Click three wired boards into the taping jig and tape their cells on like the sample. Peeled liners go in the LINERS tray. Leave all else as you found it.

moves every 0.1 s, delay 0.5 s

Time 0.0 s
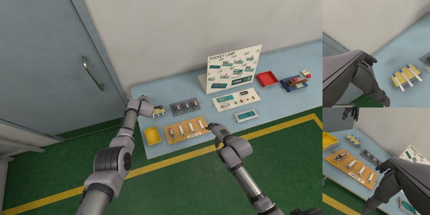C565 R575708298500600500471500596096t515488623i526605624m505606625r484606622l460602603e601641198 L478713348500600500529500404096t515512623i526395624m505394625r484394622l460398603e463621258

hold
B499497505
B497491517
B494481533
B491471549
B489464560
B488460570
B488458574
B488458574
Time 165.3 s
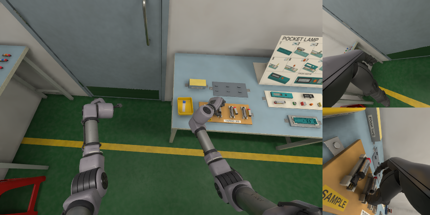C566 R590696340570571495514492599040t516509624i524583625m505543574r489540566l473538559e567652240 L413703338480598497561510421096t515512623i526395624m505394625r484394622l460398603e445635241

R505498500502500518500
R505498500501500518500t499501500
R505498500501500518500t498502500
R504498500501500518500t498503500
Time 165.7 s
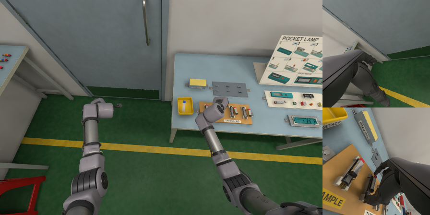C566 R590696340549587497516495599041t517507624i524583625m505543574r489540566l473538559e574652237 L413703338480598497561510421096t515512623i526395624m505394625r484394622l460398603e445635241

R504499499501500518500
R504499499501500517500
R504499499501501514500
R502499500501501511500
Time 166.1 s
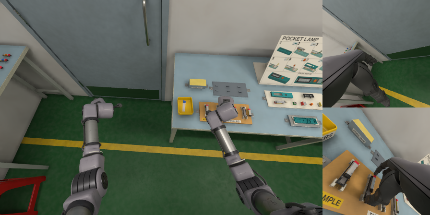C566 R591696340525597499517497599041t517507624i524583625m505543574r489540566l473538559e586650236 L413703338480598497561510421096t515512623i526395624m505394625r484394622l460398603e445635241

R501500500501500508500
R501500500
R501500499500500501500
hold
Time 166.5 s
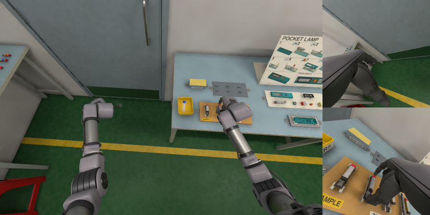C566 R592696339501600500517500599039t515509624i524583625m505543574r489540566l473538559e599646235 L413703338480598497561510421096t515512623i526395624m505394625r484394622l460398603e445635241

hold
hold
hold
R501501502
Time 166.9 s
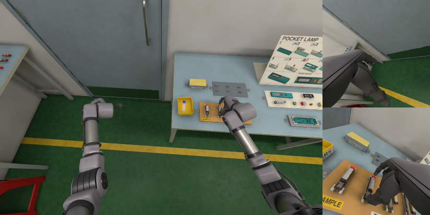C566 R592695339492600501517501598039t515509624i524583625m505543574r489540566l473538559e605643234 L413703338480598497561510421096t515512623i526395624m505394625r484394622l460398603e445635241

R503502504500499501500i500498500
Rt500504500i500495500
hold
Rt500504500i500495500
Rt500503500i500495500
Rt500503500i500495500
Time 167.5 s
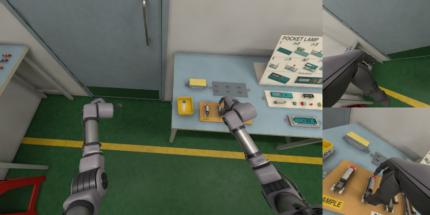C566 R592696340492600500517501598039t515509624i524583625m505543574r489540566l473538559e605643234 L413703338480598497561510421096t515512623i526395624m505394625r484394622l460398603e445635241

Rt500499500i500499500
Rt500503500i500497500m500500499
Rt500505499i499495499m500500497r500500497l500500498
Rt500507499i499494499
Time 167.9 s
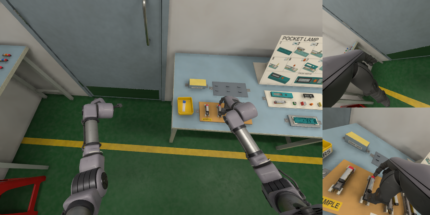C566 R593696340491600500517501599032t515513624i523577625m505543574r489540566l473538559e606643235 L413703338480598497561510421096t515512623i526395624m505394625r484394622l460398603e445635241

Rm500500497r500500497l500500497
Rm500500497r500500497
Rt501506500m500500497l500500498
Rm500500497r500501497l500500498
R500499500500500497500
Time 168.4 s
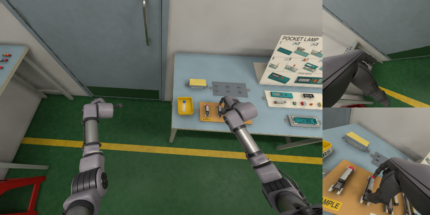C566 R593696340491600500517501599031t515514624i523575626m505544573r489540565l473538559e606643235 L413703338480598497561510421096t515512623i526395624m505394625r484394622l460398603e445635241

R499498500500500495500
R498498501499501493500i499494499m500501499l500501499
R498498501499501492500
R498498500500500490500
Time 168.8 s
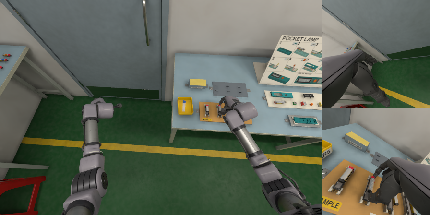C566 R593696340491600500517501599030t514514624i523575625m505544569r489540561l473538556e606643235 L413703338480598497561510421096t515512623i526395624m505394625r484394622l460398603e445635241

R497499499500500488500
R496500499499500485500
R495501501498500482500
R495501501498500481500
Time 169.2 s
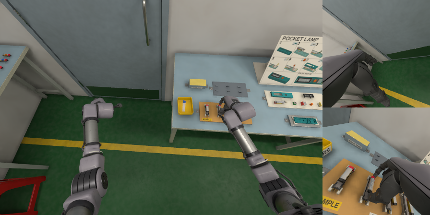C566 R593695340497600500517501599030t515514624i523575625m505544567r488541559l473538554e603644235 L413703338480598497561510421096t515512623i526395624m505394625r484394622l460398603e445635241

R495501500499500480500
R496501499499500480500
R496501499499500480500
R497501500499500483500
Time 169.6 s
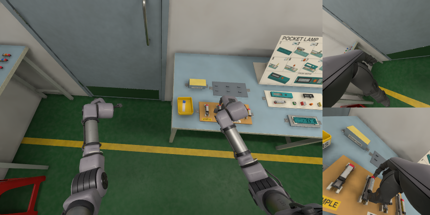C566 R592695340514599500517498598030t515514624i523575625m505545567r488541559l473539554e594648236 L413703338480598497561510421096t515512623i526395624m505394625r484394622l460398603e445635241

R497501500499500486500
R498501500499500490500
R499501499499500493500
R500500500
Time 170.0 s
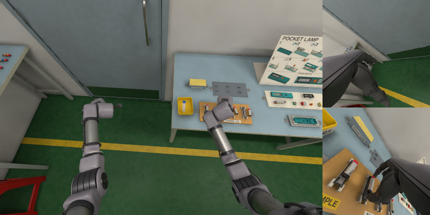C566 R591695340540592498517495599030t515514624i523575625m505545567r488541559l473539554e581651237 L413703338480598497561510421096t515512623i526395624m505394625r484394622l460398603e445635241

hold
Rt502506500
hold
hold
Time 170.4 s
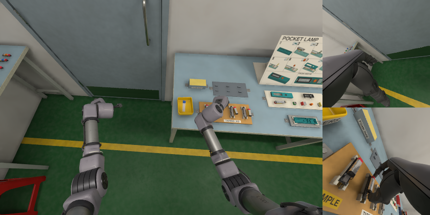C566 R591695340558582497515493599030t515514624i523575625m505545567r488541559l473539554e573652238 L413703338480598497561510421096t515512623i526395624m505394625r484394622l460398603e445635241

R501502500
R501504501t501505500i500496500
R501503501500500501500t500502500i500499500
Rt500499500i500501500
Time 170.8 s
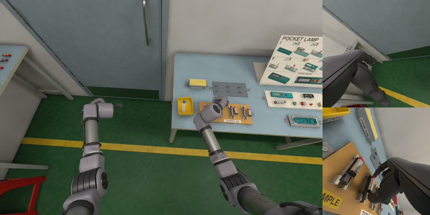C566 R591695340560580496515493599031t515514624i523575625m505545567r488541559l473539554e572652238 L413703338480598497561510421096t515512623i526395624m505394625r484394622l460398603e445635241

R500501500
Rt500499500i500501500
Ri500501500
Rt501497500i501503500
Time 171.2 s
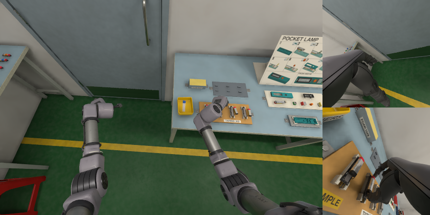C566 R591696340560580496515493599031t515514625i523575625m505545567r488541559l473539554e572652238 L413703338480598497561510421096t515512623i526395624m505394625r484394622l460398603e445635241

Rt501494500i501507500m500500502r500499502l500499502
Rm500499505r500499504l500499504
Rt500497500m500499505r500499505l500499504
Rt499500500m500499505r500500504l500500503
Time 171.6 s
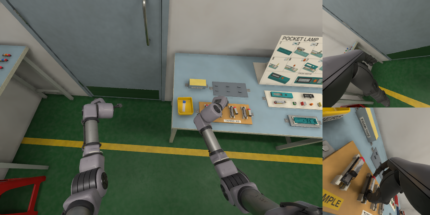C566 R591696340559580496515493599033t515512625i523576626m505545567r488541559l473539554e573652238 L413703338480598497561510421096t515512623i526395624m505394625r484394622l460398603e445635241

Rt499501500m500500503r500500503l500500502
Rt500501500
Rt500502500
hold
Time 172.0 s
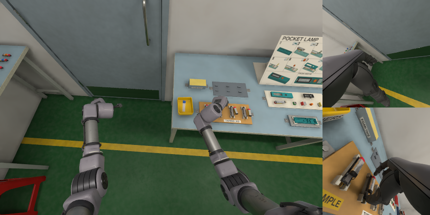C566 R591696340559580496515493599041t516508625i524582626m505544570r489540562l473538556e573652238 L413703338480598497561510421096t515512623i526395624m505394625r484394622l460398603e445635241

R500499500
R500494499
R500489499500500501500
R501490497501500504500
R502495496501500507500
R502499494501500509500
R502499494500500509500
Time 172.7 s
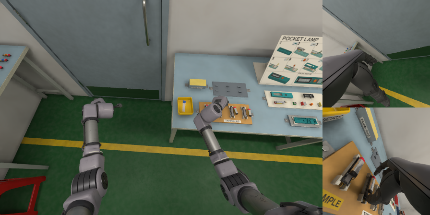C566 R591696340559580496515493599039t515509625i524583626m505544574r489540566l473538559e572652238 L413703338480598497561510421096t515512623i526395624m505394625r484394622l460398603e445635241

R501499494500500509500
R502499494501500510500
R502499494501500510500
R502499494501500509500
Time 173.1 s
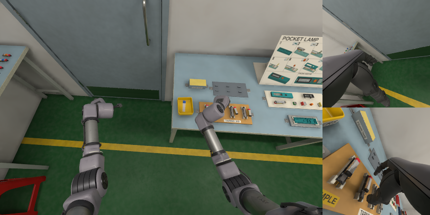C566 R591693339555583497515493599039t515509625i524583626m505544574r489540566l473538559e575652237 L413703338480598497561510421096t515512623i526395624m505394625r484394622l460398603e445635241

R501500495500500509500
R501500494500500510500
R502499494501500510500
R502499494501500509500
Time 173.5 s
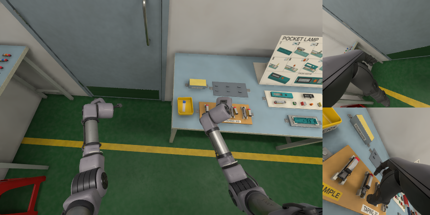C566 R591693337543590498516495599039t515509625i524583626m505544574r489540566l473538559e580652234 L413703338480598497561510421096t515512623i526395624m505394625r484394622l460398603e445635241

R502499494501500509500
R501499495501500510500
R502500495500500509500
R502500495500500508500
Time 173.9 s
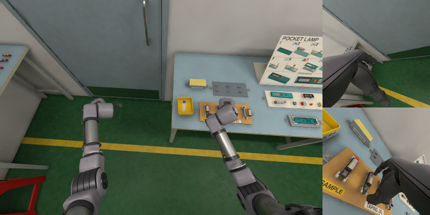C566 R591693334531595498517496599039t515509625i524583626m505544574r489540566l473538559e587651231 L413703338480598497561510421096t515512623i526395624m505394625r484394622l460398603e445635241

R501503496500500506500
R500506498500500504500
R500509499
R500508500
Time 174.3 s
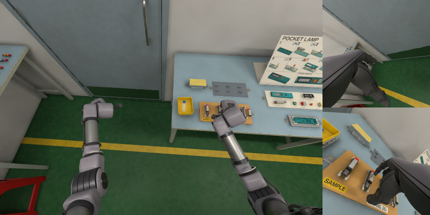C566 R592692332518598500517497598039t515509625i524583626m505544574r489540566l473538559e595648228 L413703338480598497561510421096t515512623i526395624m505394625r484394622l460398603e445635241

R500508498
R499508497i500503501
hold
Ri500504501
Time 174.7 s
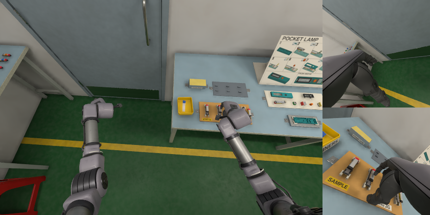C566 R592694330509600500517499598039t515509625i524583626m505544574r489540566l473538559e601646227 L413703338480598497561510421096t515512623i526395624m505394625r484394622l460398603e445635241

hold
Ri500505501
R500507498i501506501
R501500498
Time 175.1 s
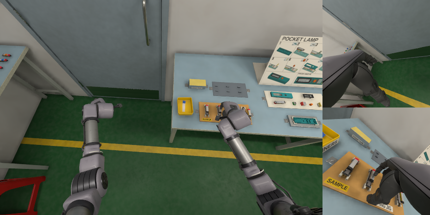C566 R592694331509600502517497598038t515510625i524581625m505544574r489540566l473538559e600646226 L413703338480598497561510421096t515512623i526395624m505394625r484394622l460398603e444635241

R503494499498500502500i501507500
R511493502499500507500
R520494505500500512500i500499500
R527498506500500516500i500497500
R529500507501500519500i500496500
R530500507501500520500
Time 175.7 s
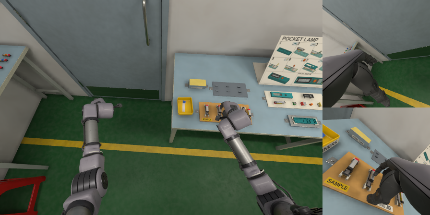C566 R592694331508600501517497598038t515510625i524582626m505544574r489540566l473538559e601646226 L413703338480598497561510421096t515512623i526395624m505394625r484394622l460398603e444635241

R530500507501500520500
R531501507501500520500
R530502507501500520500
R528504507501500517500
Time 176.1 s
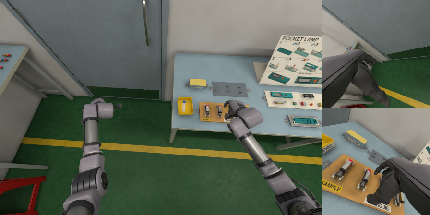C566 R598692332494600501517500598040t515510625i524585626m505544574r489540566l473538559e616637228 L413703338480598497561510421096t515512623i526395624m505394625r484394622l460398603e445635241

R524507507501501513500
R517509505501501507500
R510510502
R504507500500500501500
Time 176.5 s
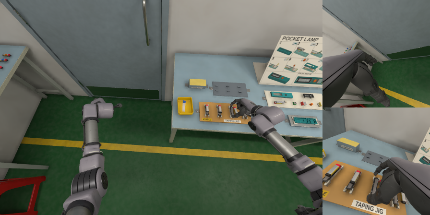C566 R609692335466594502516504599039t515510625i524583626m505544574r489540566l473538559e632621232 L413703338480598497561510421096t515512623i526395624m505394625r484394622l460398603e445635241

hold
hold
hold
hold
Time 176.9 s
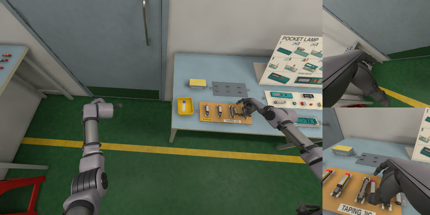C566 R618694338449586503516506599039t515510625i524583626m505544574r489540566l473538559e635616239 L413703338480598497561510421096t515512623i526395624m505394625r484394622l460398603e445635241

hold
R500502501500498500500
R499503502500495500500
R499503503500493500500
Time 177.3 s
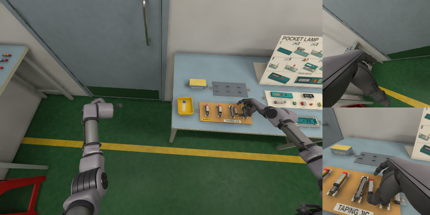C566 R620696338449586503516506599039t515510625i524583626m505544574r489540566l473538559e634617240 L413703338480598497561510421096t515512623i526395624m505394625r484394622l460398603e445635241

R499503503500492500500
R499504502499492500500
R498504502499491500500
R499504502500492500500
R499505502500493500500
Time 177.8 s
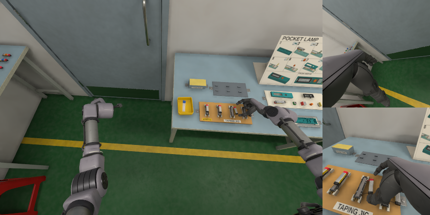C566 R619696339449586501512506599039t515510625i524583626m505544574r489540566l473538559e633618241 L413703338480598497561510421096t515512623i526395624m505394625r484394622l460398603e445635241

R499507501
R499508501
R500506500
hold
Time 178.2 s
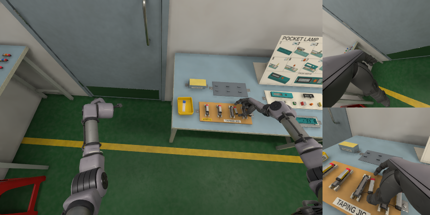C566 R619698340449586494500507600039t515510625i524583626m505544574r489540566l473538559e630620246 L413703338480598497561510421096t515512623i526395624m505394625r484394622l460398603e445635241

hold
Rt500501500i500497500
Rt500504500i499494500m500500497r500500498l500500498
Rr500500497
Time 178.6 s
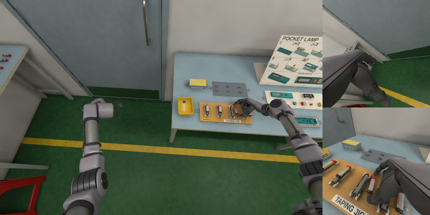C566 R618701340449585492495507600039t515510625i524583626m505544574r489540566l473538559e627622249 L413703338480598497561510421096t515512623i526395624m505394625r484394622l460398603e445635241

Rt500505499i499494499m500500497l500500497
Rt500505499i500494499m500500497r500500497
Rt500505499i500494499m500500497r500500497l500500498
Rt500505500m500500497l500501498
Rt500505500i500494499r500501498
R501501498500502500500m500500498
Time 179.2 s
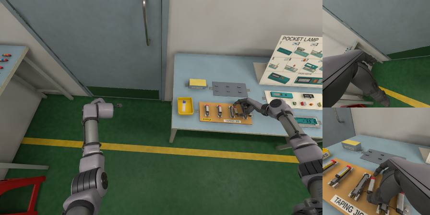C566 R618701340449586492495506600035t515512625i523579626m505544571r489540564l473538558e627622249 L413703338480598497561510421096t515512623i526395624m505394625r484394622l460398603e445635241

R501501497500504500500t500505500r500501499l500501499
R502500497500505499500
R502500497500505499500
R502500497500506500500
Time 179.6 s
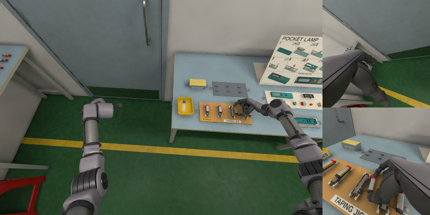C566 R618701340449586492495506600030t515514624i523576625m505544568r489540560l473538555e627622249 L413703338480598497561510421096t515512623i526395624m505394625r484394622l460398603e445635241

R502500497500506500500
R501500497500506500500
R501499498500506500500
R501499498501506500500
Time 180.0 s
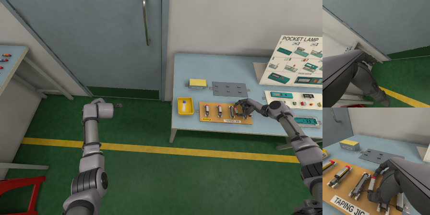C566 R619701339449586494500507600030t516515624i523576625m505544566r488541559l472539554e628622247 L413703338480598497561510421096t515512623i526395624m505394625r484394622l460398603e445635241

R501499498501506500500
R500497498500504497500
R498494499499501493500
R496492501499500490500
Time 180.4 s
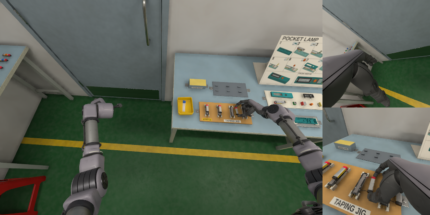C566 R620701338449586498508507599030t515515624i523575625m505544566r488541559l472539553e630621244 L413703338480598497561510421096t515512623i526395624m505394625r484394622l460398603e445635241

R494494501500500489500
R493495500499500486500
R492496500499500483500
R491496501499500481500
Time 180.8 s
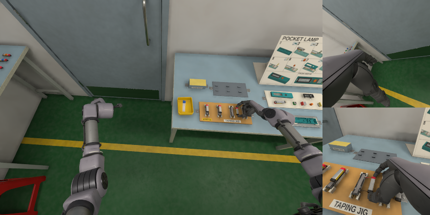C566 R620700338450587502516506599030t515515624i523575625m505544566r488541559l472539553e631620240 L413703338480598497561510421096t515512623i526395624m505394625r484394622l460398603e445635241

R491496502499500481500
R491496502499500480500
R492495502499500480500
R492496501499500480500
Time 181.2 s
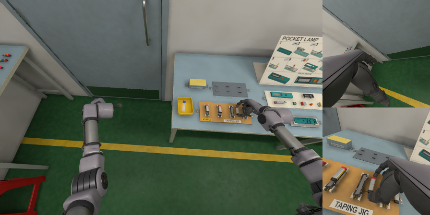C566 R619698338465594501516505599030t515515624i523575625m505544566r488541559l472539553e631622236 L413703338480598497561510421096t515512623i526395624m505394625r484394622l460398603e445635241

R492496501499499480500
R491499501499499480500
R491500501499500480500
R491502501499500480500t502506500i499495500
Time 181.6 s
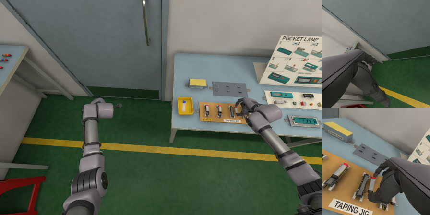C566 R616696338491600500517501598030t515515624i523575625m505544566r488541559l472539553e624629234 L413703338480598497561510421096t515512623i526395624m505394625r484394622l460398603e445635241

R491502501498500480500
R493503500498500482500
R494503501499500484500
R495503500500500486500
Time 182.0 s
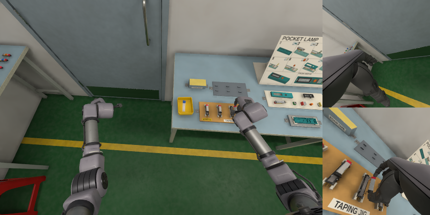C566 R614694339519598499517498599030t515515624i523575625m505544566r488541559l472539553e613639234 L413703338480598497561510421096t515512623i526395624m505394625r484394622l460398603e445635241

R494503500499500487500
R494503500499500488500
R495503500499500488500
R496504500499500488500
